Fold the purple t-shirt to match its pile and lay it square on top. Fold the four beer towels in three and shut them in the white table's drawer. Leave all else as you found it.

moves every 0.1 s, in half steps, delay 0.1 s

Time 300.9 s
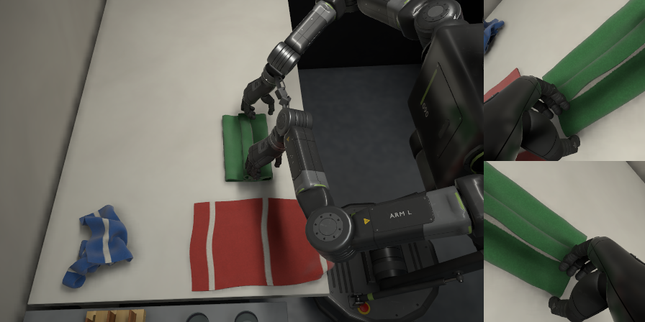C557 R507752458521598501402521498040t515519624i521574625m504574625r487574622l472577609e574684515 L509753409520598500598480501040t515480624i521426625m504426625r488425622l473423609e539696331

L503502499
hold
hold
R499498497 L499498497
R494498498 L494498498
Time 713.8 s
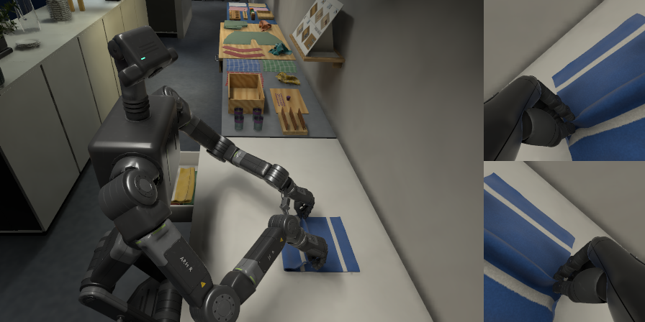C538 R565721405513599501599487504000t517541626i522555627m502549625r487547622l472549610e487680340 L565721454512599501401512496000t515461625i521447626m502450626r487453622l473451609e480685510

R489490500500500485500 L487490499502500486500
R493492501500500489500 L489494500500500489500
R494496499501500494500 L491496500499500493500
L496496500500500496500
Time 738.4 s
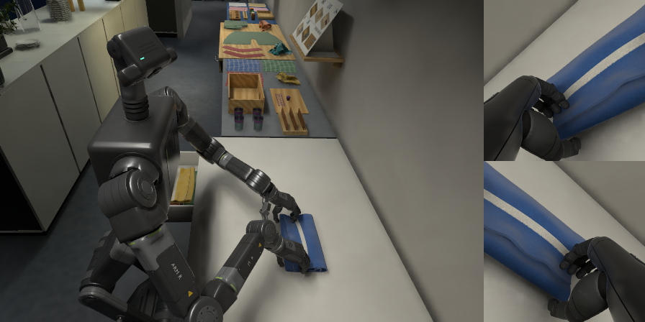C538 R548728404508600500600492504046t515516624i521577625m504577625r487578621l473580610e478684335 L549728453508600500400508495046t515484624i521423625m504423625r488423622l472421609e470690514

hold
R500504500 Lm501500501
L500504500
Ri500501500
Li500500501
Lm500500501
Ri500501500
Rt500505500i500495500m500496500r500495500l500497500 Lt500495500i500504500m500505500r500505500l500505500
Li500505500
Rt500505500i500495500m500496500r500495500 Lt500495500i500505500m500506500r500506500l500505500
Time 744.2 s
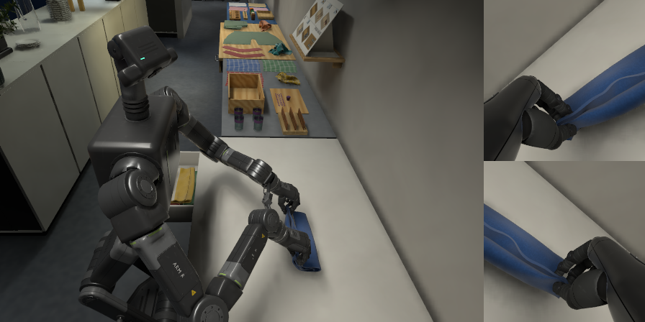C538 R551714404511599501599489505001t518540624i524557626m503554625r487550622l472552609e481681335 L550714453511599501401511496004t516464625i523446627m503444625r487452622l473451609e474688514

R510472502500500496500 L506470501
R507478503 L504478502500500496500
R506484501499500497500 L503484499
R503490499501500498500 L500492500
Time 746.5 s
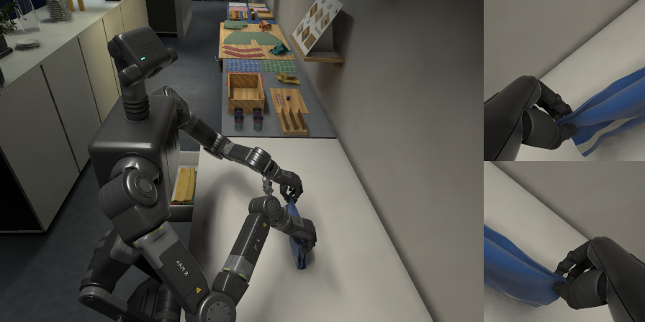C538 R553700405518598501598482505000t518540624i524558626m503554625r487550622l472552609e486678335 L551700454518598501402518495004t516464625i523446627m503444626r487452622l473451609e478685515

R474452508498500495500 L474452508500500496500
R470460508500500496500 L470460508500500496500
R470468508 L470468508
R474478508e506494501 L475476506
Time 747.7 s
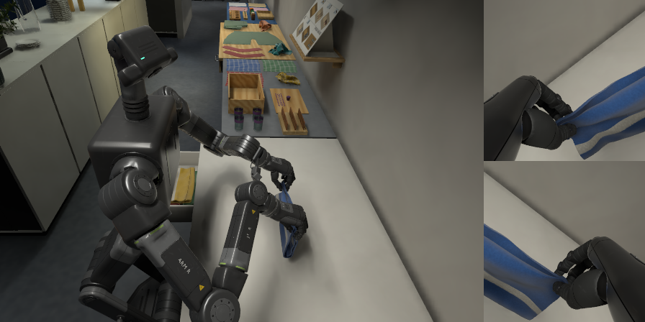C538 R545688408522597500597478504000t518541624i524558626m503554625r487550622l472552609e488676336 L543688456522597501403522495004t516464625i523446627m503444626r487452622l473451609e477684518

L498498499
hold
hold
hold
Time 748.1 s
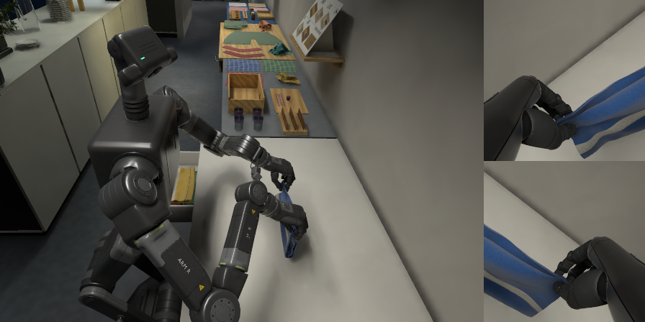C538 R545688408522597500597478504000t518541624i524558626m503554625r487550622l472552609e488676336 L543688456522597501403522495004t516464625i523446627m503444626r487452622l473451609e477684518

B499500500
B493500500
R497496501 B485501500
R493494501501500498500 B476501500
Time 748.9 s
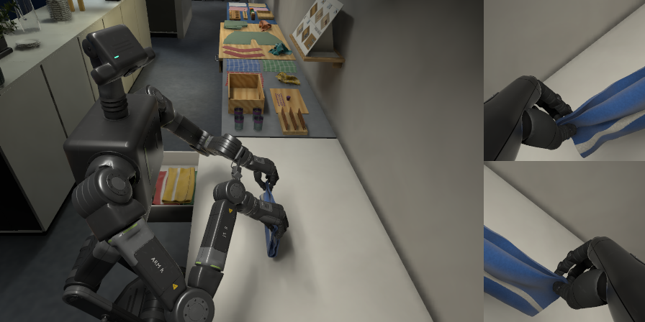C538 R527688408523597501597477504000t518541624i524558626m503554625r487550622l472552609e473676336 L525688456523597501403523495004t516464625i523446627m503444626r487452622l473451609e462684518

B442503500
B438503499
L497496501 B435503499
B434503499
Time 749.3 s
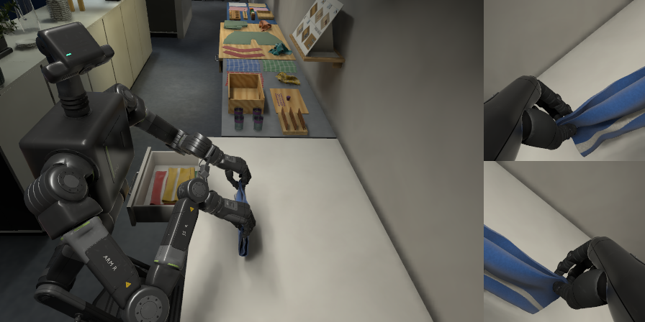C538 R501688408523597501597477504000t518541624i524558626m503554625r487550622l472552609e447676336 L499688457523597501403523495004t516464625i523446627m503444626r487452622l473451609e437684518

B435503500
B436503500
B440503499
B443503499
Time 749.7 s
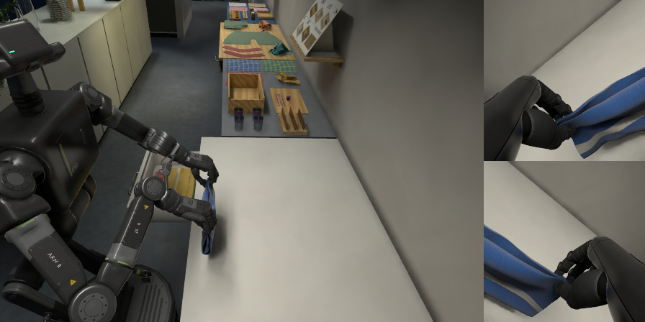C538 R472688408523597501597477504000t518541624i524558626m503554625r487550622l472552609e418676337 L470688457523597501403523496004t516464625i523445627m503444626r487452622l473451609e408684519

B448503500
B454503500
B461502500
B469501500
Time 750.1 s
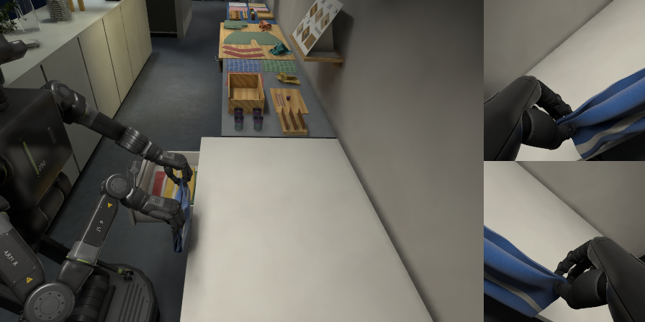C538 R450688409523597501597477504000t518541624i524558626m503554625r487550622l472552609e395676337 L448688458523597501403523496004t516464625i523445627m503444626r487452622l473451609e385684519

B478501499
B487501499
hold
B500505500
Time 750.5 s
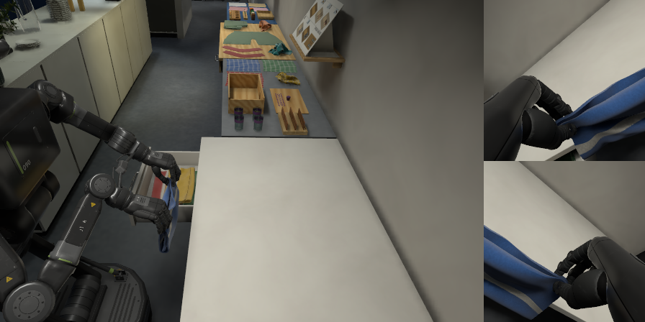C538 R441688409523597501597477503000t518541624i524558626m503554625r487550622l472552609e384676337 L439688458523597501403523496004t516464625i523445627m503444626r487452622l473451609e375684520

B501513500
B500523500
B500531500
B500539500
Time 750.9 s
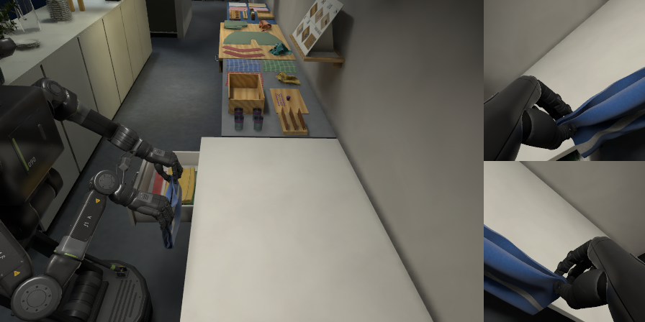C538 R442688415522597501597478503000t518541624i524558626m503554625r487550622l472552609e384676343 L440688464523597501403523496004t516464625i523445627m503444626r487452622l473451609e374684525

B500546500
B500551500
B500556500
B500560500
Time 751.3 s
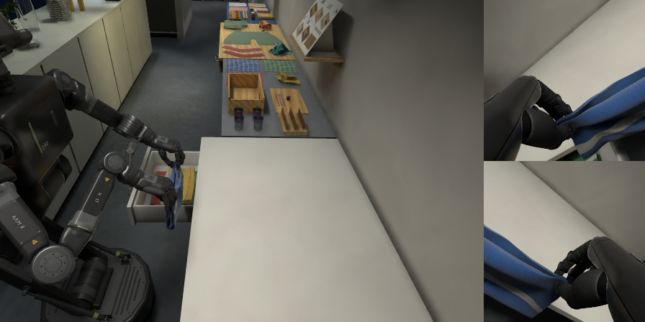C538 R441688437523597501597477504000t518541624i524558626m503554625r487550622l472552609e384676363 L439688486523597501403523496004t516464625i523445627m503444626r487452622l473451609e374684545

B500562500
B500564500
B500564499
B500562499
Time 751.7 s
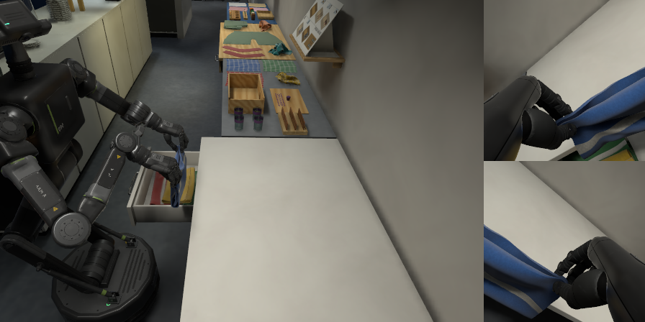C538 R440688465523597501597477503000t518541624i524558626m503554625r487550622l472552609e383676390 L439688514523597501403523496004t516464625i523445627m503444626r487452622l473451609e373684572

B500561500
B500557500
B500552500
B500545500
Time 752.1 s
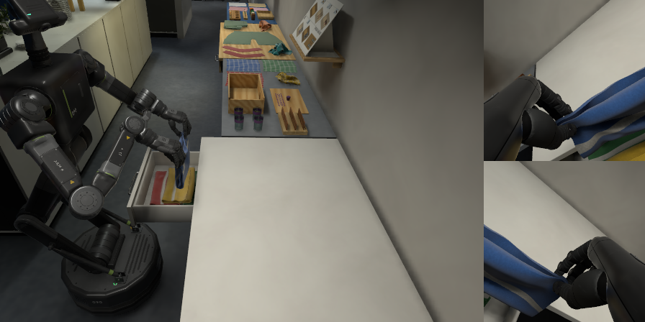C538 R440688491523597500597477503000t518541624i524558626m503554625r487550622l472552609e382676416 L438688540523597500403523496004t516464625i523445627m503444626r487452622l473451609e373684599

B500539500
B500531500
B500523500
B500513500
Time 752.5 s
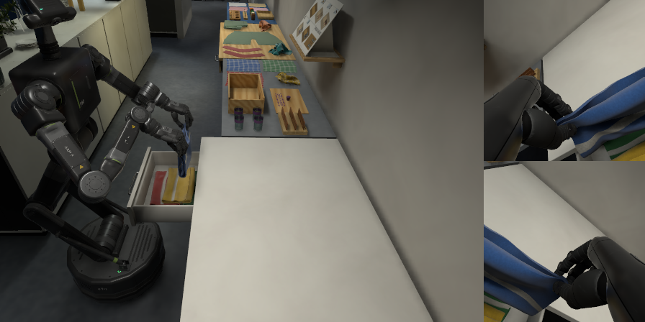C538 R439688507523597500597477503000t518541624i524558626m503554625r487550622l472552609e382676434 L438688556523597500403523496004t516464625i523445627m503444626r487452622l473451609e373684616

B500505500
hold
hold
hold
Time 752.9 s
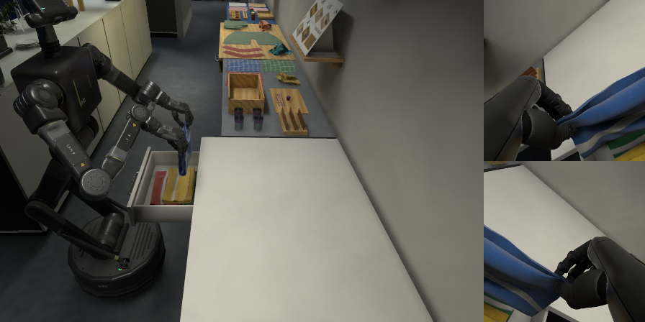C538 R439688509523597501597477503000t518541624i524558626m503554625r487550622l472552609e381676437 L438688557523597501403523496004t516464625i523445627m503444626r487452622l473451609e373684620

hold
hold
hold
hold
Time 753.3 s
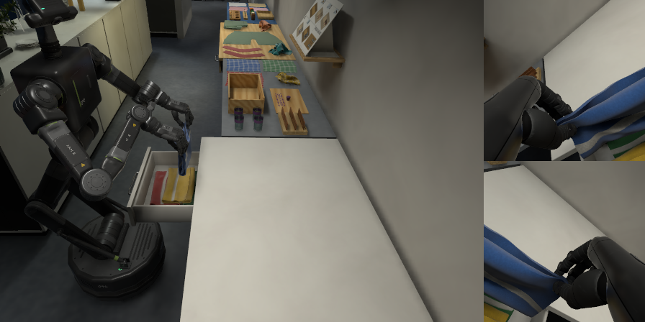C538 R439688509523597501597477503000t518541624i524558626m503554625r487550622l472552609e382676438 L438688558523597500403523496004t516464625i523445627m503444626r487452622l473451609e372684620

hold
R498504499 L498502499
R497510501 L497508501
R497516503 L494516504
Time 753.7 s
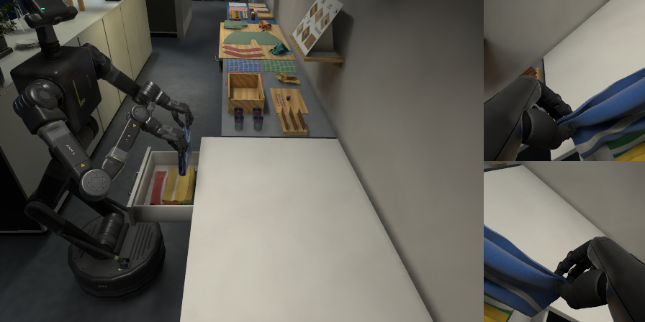C538 R439689509523597501597477503000t518541624i524558626m503554625r487550622l472552609e381676438 L438689558523597500403523496004t516464625i523445627m503444626r487452622l473451609e372684620

R494520504 L494524504
R493528506500498500500 L494530504
R496534505 L496534505
R498536504 L496536505
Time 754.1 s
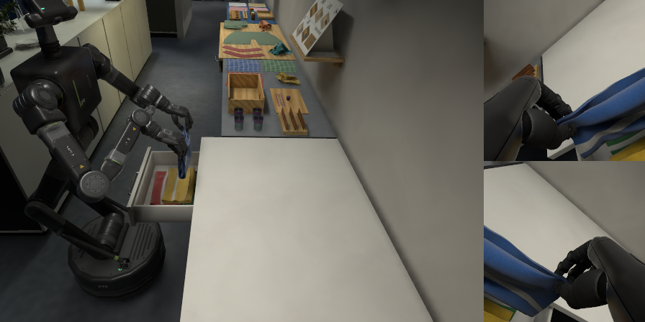C538 R439694510523597501597477504000t518541624i524558626m503554625r487550622l472552609e379678437 L437694558523597500403523496004t516464625i523445627m503444626r487452622l473451609e369685621

R498536504 L496536505
R498534505 L498536505
R498536505 L498534505
R498536504 L498536504
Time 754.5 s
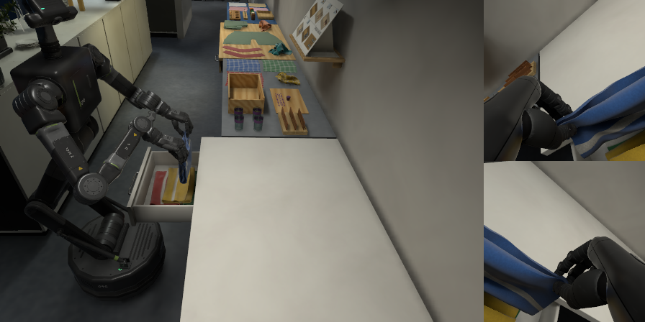C538 R438702511523597501597477504000t518541624i524558626m503554625r487550622l472552609e376681437 L436702559523597500403523496004t516464625i523445627m503444626r487452622l473451609e364687623

R498536504 L500536504
R501534503e492504499 L503536503e489502506
R505536504501498498500 L505536504e490502507
R509536504 L507536503501500498500e490504502
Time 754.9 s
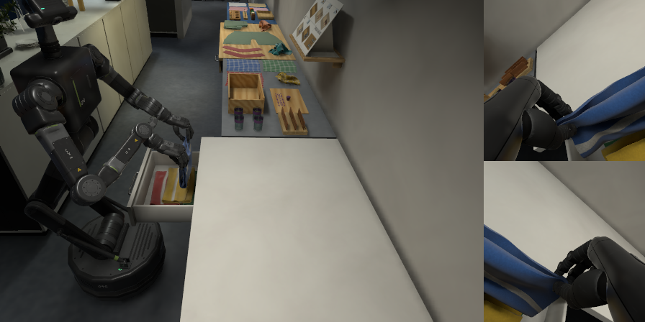C538 R439710512523597501597477504000t518541624i524558626m503554625r487550622l472552609e374683438 L437710560523597500403523496004t516464625i523445627m503444626r487452622l473451609e361688624

R510538502501500498500 L508536501e489504500
R513534501 L511534500500500496500e492504499
R513534501499500497500 L514534502
R513534499500500496500 L514536502499500497500
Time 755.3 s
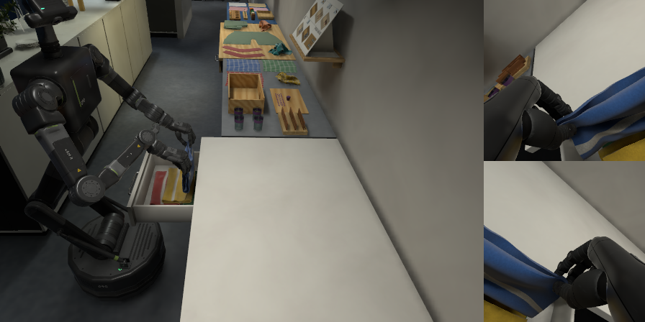C538 R441718512524597501597476504000t518541624i524558626m503554625r487550622l472552609e372684438 L439718561525597501403525496004t516464625i523445627m503444626r487452622l473451609e359689624

R513532499 L513532499499500497500
R503532499 L501532498
R489530500499500502500 L489530500500500500500
R478526499500500504500 L478526499501500503500
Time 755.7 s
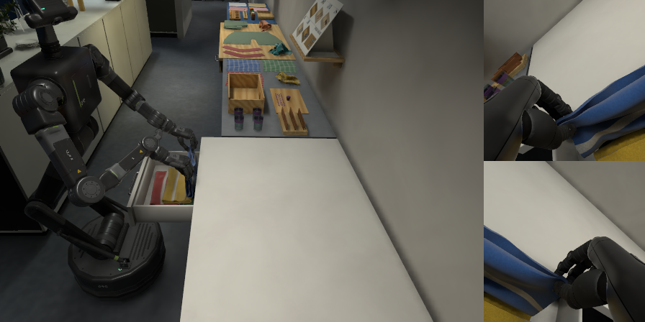C538 R443725512525597501597475504000t518541624i524558626m503554625r487550622l472552609e370686439 L441725561525597501403525496004t516464625i523445627m503444626r487452622l473451609e357690623

R472524498500500504500 L472522498500500504500
R468520499499500506500 L470520499499500506500
R466518498499500506500e490500493 L468518499499500506500
R468518499499500506500 L466518498500500509500
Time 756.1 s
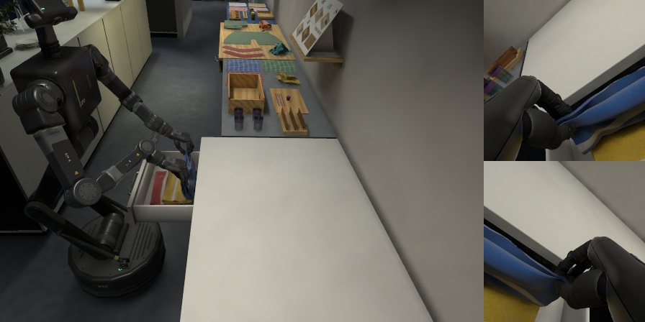C538 R437730512521598501598479504000t518541624i524558626m503554625r487550622l472552609e367688439 L435730561522598501403522496004t516464625i523445627m503444626r487452622l473451609e354692623

R470518499499500506500 L468518499500500509500
R470522499500498509500 L470522499501500507500
R472524498500500509500 L471524500499500506500e489500506
R474526499499500508500 L474526499499500506500
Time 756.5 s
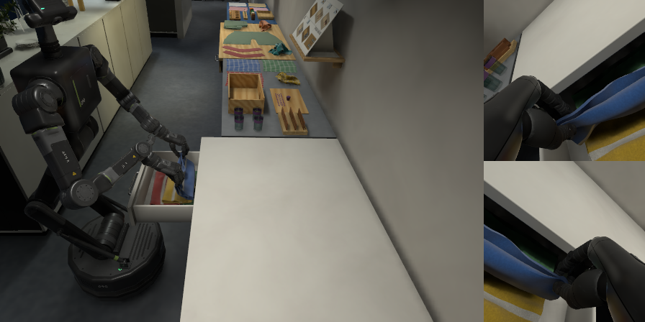C538 R430735512516599501599484505000t518541624i524558626m503554625r487550622l472552609e365688438 L428735560517599501401517496004t516464625i523446627m503444626r487452622l473451609e350693624

R476526500499500506500 L476526500499500508500
R476528500499500506500 L476528500500500509500
R477528498499500506500 L477528498501500507500
R476528500500500509500 L475528497499500506500
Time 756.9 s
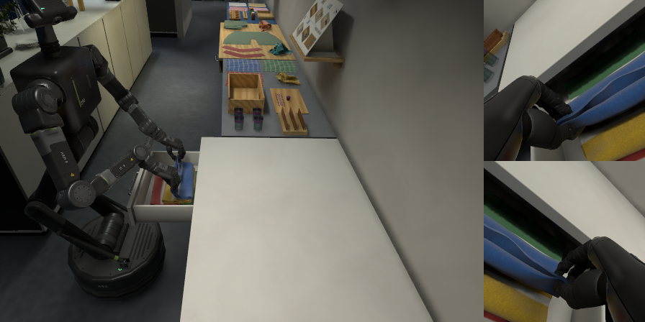C538 R425741511512599500599488504000t518541624i524558626m503554625r487550622l472552609e362689438 L423741560511599500401511495004t516464625i523446627m503444625r487452622l473451609e348693624

R476526500500500509500 L477526498499500506500
R478524499 L480524500499500506500
R483520499500500504500 L483520499500500504500
R487516499 L487514501500500504500
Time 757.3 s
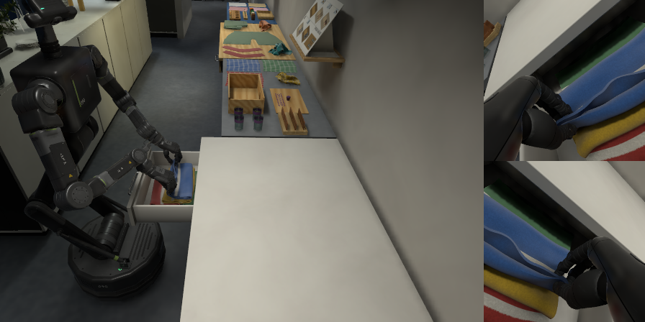C538 R420746511507600500600493504000t518541624i524558626m503554625r487550622l472552609e359690438 L418746560507600500400507495004t516464625i523446627m503445625r487452622l473451609e345694624

R491510500498500504500 L491510500
R496504500
hold
hold
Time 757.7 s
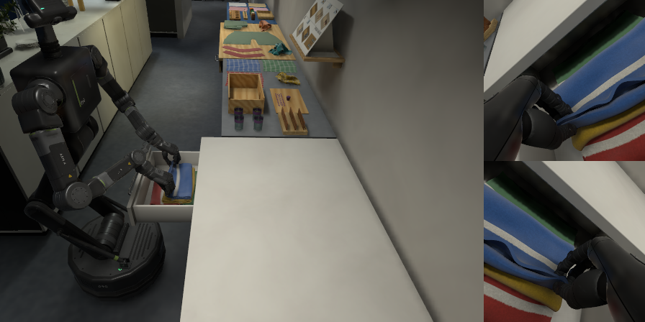C538 R418748511505600500600495504000t518540624i524557626m503554625r487550622l472552609e358691438 L416748560505600500400505495004t516464625i523446627m503445625r487452622l473451609e344694624

hold
hold
R503500499 L503500499
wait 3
R497500501502498496500 L498500499499502497500
R496500500501498492500 L496500500501502494500
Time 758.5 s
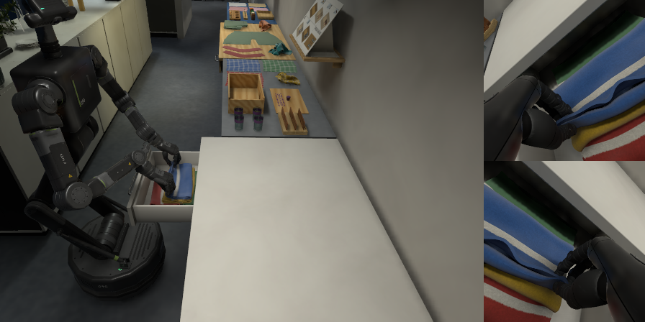C538 R419748511505600500600495504000t518540624i524557626m503554625r487550622l472552609e358691438 L417748560505600500400505495004t516464625i523446627m503445625r487452622l473451609e344694624

R494502499501500487500e488502492 L494502499501500487500
R494502499501500483500 L494502499501500483500
R494502499500500485500 L494502499500500485500
R494502499500500489500 L496500500500500489500
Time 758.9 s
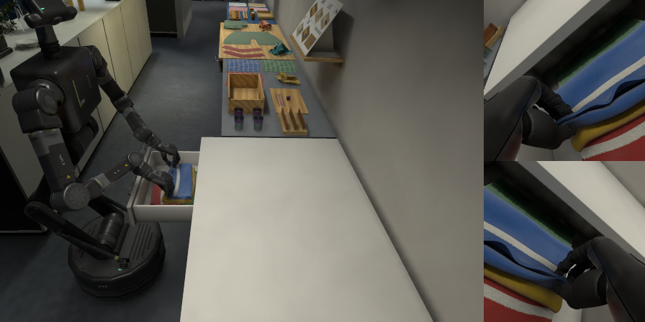C538 R418749511514599501599486505000t518541624i524558626m503554625r487550622l472552609e356691437 L416749560513599501401513496004t516464625i523446627m503444625r487452622l473451609e341695624

R498502499501500494500 L496502498501500494500
R500500500
hold
hold
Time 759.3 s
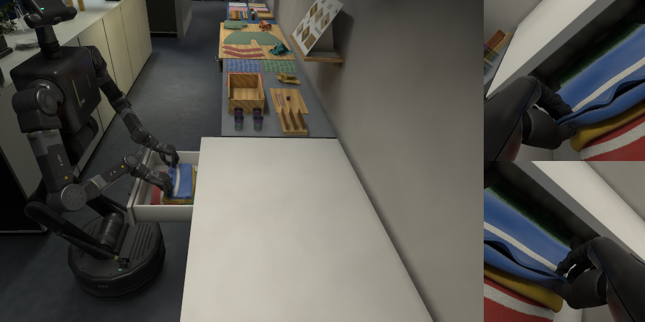C538 R417749511519598501598481505000t518541624i524558626m503554625r487550622l472552609e354692437 L415749559519598501402519496004t516464625i523446627m503444626r487452622l473451609e338695624

hold
Lt503463482i496523490
Rt500520490i496489495m501498498r500506501l499506501 Lt502475489i497513494m501503497r500494501l498494501
Rt498497498i497504499m501511500r500514501l498515501 Lt499499498i498494499m501490499r499484501l498485501
Rt497480501i499516500m501514500r499525501l500523500 Lt499517500i499481499m501486500r500476500l499477501
Rt498476501i499517500m501519501r500519500 Lt500520500i500482499m501486500r500482500l501479499
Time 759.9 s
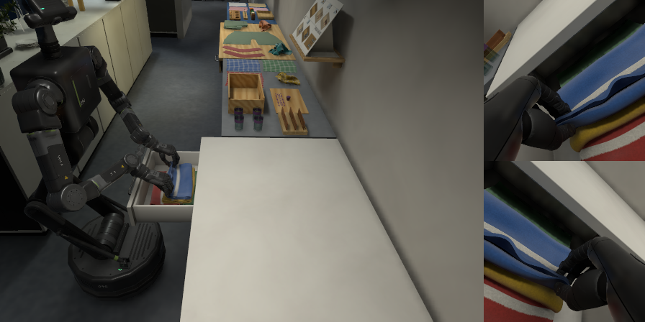C538 R418749511519598501598481505007t516539623i522561625m504560624r487559623l471562610e354692437 L415749559519598501402519496009t515464624i521441626m504439625r486442623l471441610e338695624

Rt499479501i499515500m500514501r501510499 Lt500519500i500484499m500488501r501491499
Rt500492500i499505500m500507500r501504499l501505499 Lt500507499i500494499m500493500r501494499l501493499
Rt500499500 Lt500501500m500497500
Ri500498500 Li500501500
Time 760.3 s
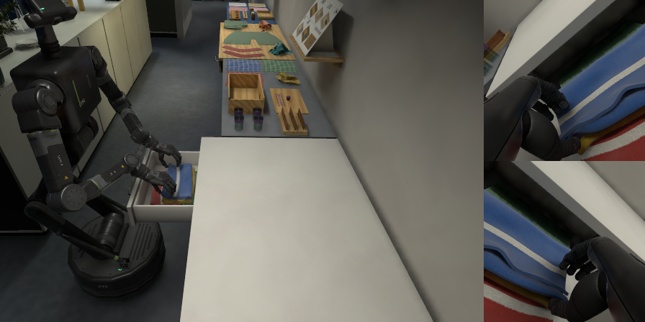C538 R418749511519598501598481505044t515517624i521577626m504576625r488575622l472577609e354692437 L415749559519598501402519496043t515483624i521424625m504425625r487427621l472423609e338695624

hold
Lt500499500
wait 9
L500498500499500502500
R498498499501500503500 L499496502500500504500
R495496498499500506500 L497494503499500506500
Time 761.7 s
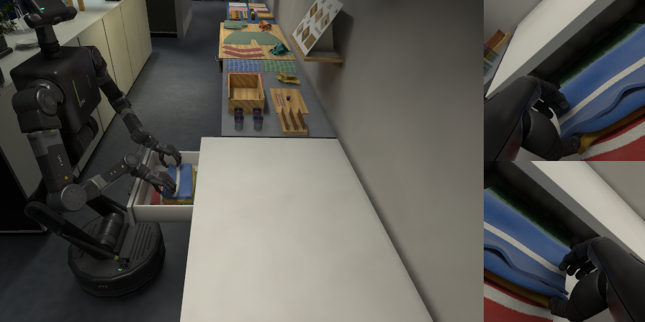C538 R418749511519598501598481505042t515518624i521575625m504576625r488576622l473578609e354692437 L415749559518598501402518496042t515482624i521425625m504425625r488425621l472422610e338695624

R493494497499500508500 L493492501499500506500e508494506
R490490498499500508500 L489490500501500507500
R487488501500500509500 L487488499500500509500
R482486501500500509500 L483488499499500508500
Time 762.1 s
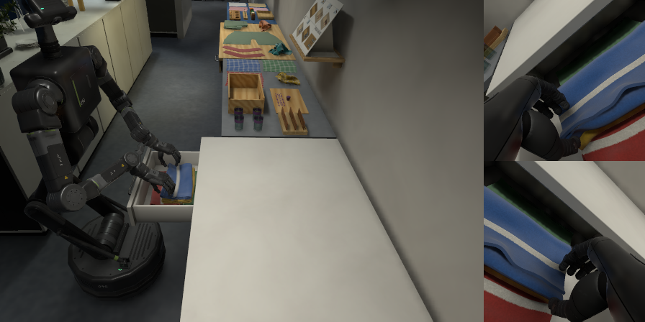C538 R416748510514599501599486505042t515518624i521575625m504576625r488576622l473578609e354691436 L414748560514599501401514496042t515482624i521425625m504425625r488425621l472422610e340694625

R480486500499500506500 L480484500499500506500
R483484499500500504500 L483484499500500504500
R487482499 L489482500
R494480499 L494480499
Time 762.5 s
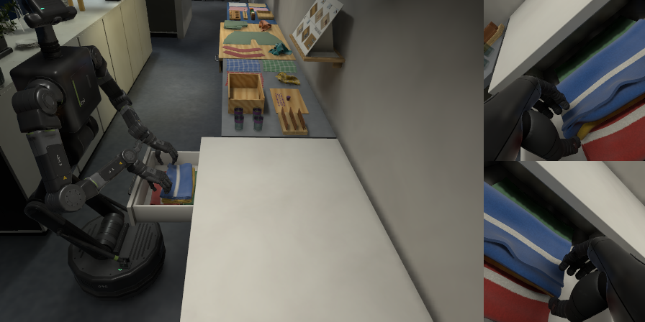C538 R412745510510600501599490505042t515518624i521575625m504576625r488576622l473578609e353691435 L410745559509600500401509496042t515482624i521425625m504425625r488425621l472422610e339694626

R496478500 L496478500
R498474499499500497500 L497474501501500498500
R500474500 L497474501
R500476500500500496500e506496496 L498476499500500496500
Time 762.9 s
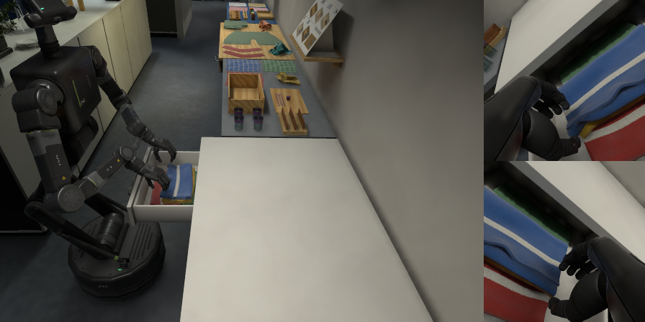C538 R410740510510599501599490505042t515518624i521575625m504576625r488576622l473578609e353690434 L408740559510600500401510496042t515482624i521425625m504425625r488425621l472422610e338693627

R500478500500500496500 L500478500500500496500
R498482499500500496500 L500482500500500496500
R499488502 L501488498
R500494500501500498500 L501494498501500498500
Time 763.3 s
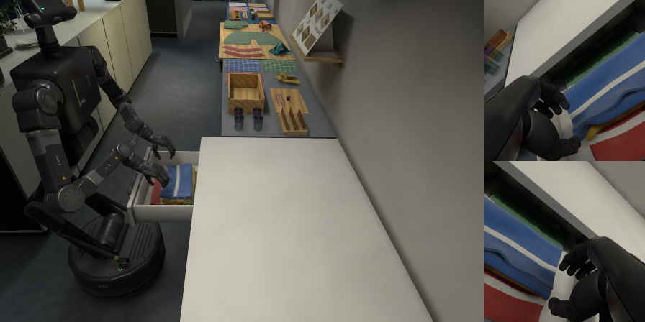C538 R410736510513599501599487505042t515518624i521575625m504576625r488576622l473578609e354690433 L408736559513599500401513496042t515482624i521425625m504425625r488425621l472422610e338693627

hold
hold
hold
R502494501 L499494506
R502486501 L496488514500502500500
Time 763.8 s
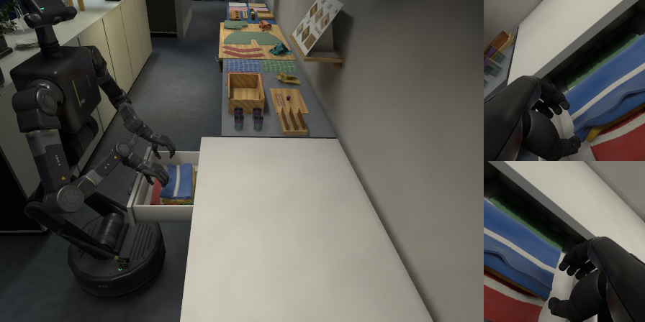C538 R410735510514599501599486504042t515518624i521575625m504576625r488576622l473578609e353690433 L408735559514599501401514496042t515482624i521425625m504425625r488425621l472422610e338693627

R503478499 L490482522499504497500e496480533
R502474496 L487476529499504497500
R504466495 L483474538499506497500
R505460494498500499500 L480476544500508496500
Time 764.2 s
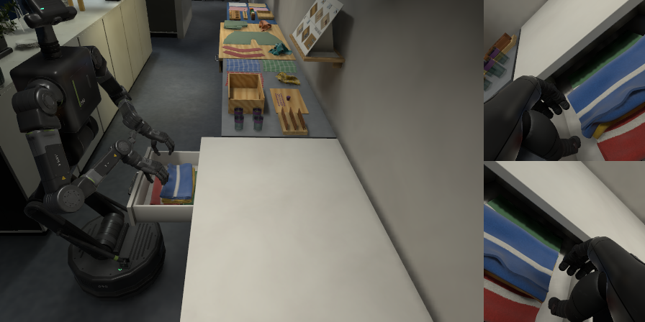C538 R410731510514599501599486505042t515518624i521575625m504576625r488576622l473578609e354689432 L406732563515599500401515498042t515482624i521425625m504425625r488425621l472422610e337690633

R507460490 L479484547500508496500
R506460487 L476490548500508496500
R506462487e514486489 L474496548500508496500
R507462485e515484487 L472498549501508494500
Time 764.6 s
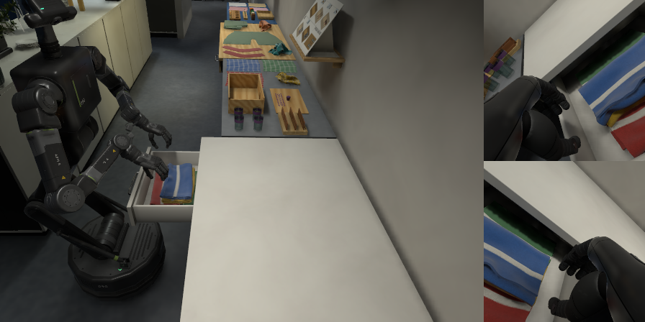C538 R411723508515599500599485505042t515518624i521575625m504576625r488576622l473578609e356688431 L401728573518598499402518503042t515482624i521425625m504425625r488425621l472422610e332681644

R509464480501500498500e510482483 L472498549501508494500
R510466478 L470498548499508493500
R507470479499500497500 L472498542498506495500
R506474481499500497500 L477500536500506496500
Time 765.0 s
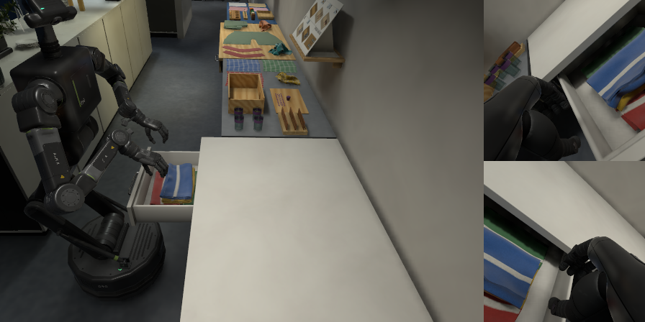C538 R413716505516599501599484505042t515518624i521575625m504576625r488576622l473578609e358684427 L395728583523597498403523509042t515482624i521425625m504425625r488425621l472422610e325667655

R507482485 L484500526
R508488488501500498500 L489500519501502498500
R505494494 L496498509
R502496496 L498500504
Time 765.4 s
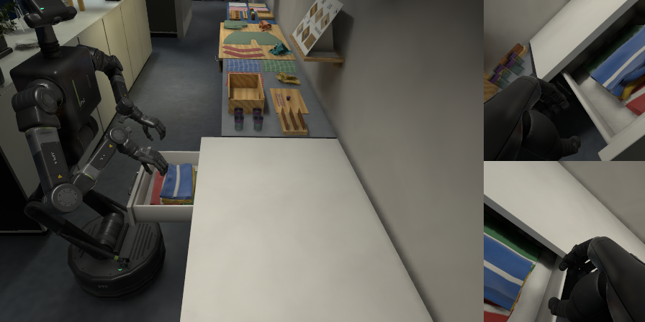C538 R414712501517599500598483505042t515518624i521575625m504576625r488576622l473578609e358682425 L391728589525597497404525512042t515482624i521425625m504425625r488425621l472422610e323659660

L500500500500500500500
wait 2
L503498499
hold
R503502499
hold
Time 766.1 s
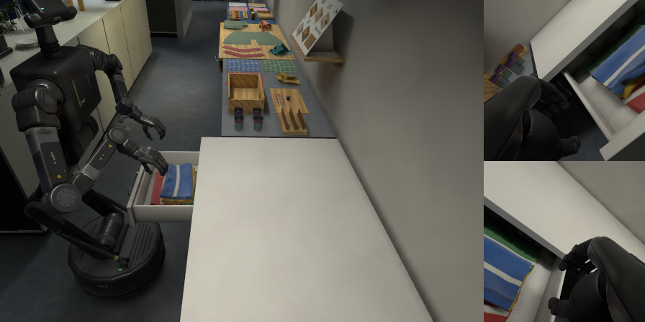C538 R414711501517598501598483505042t515518624i521575625m504576625r488576622l473578609e358682424 L391728590525597497404526512042t515482624i521425625m504425625r488425621l472422610e323658660

hold
hold
B497497500
B490487502
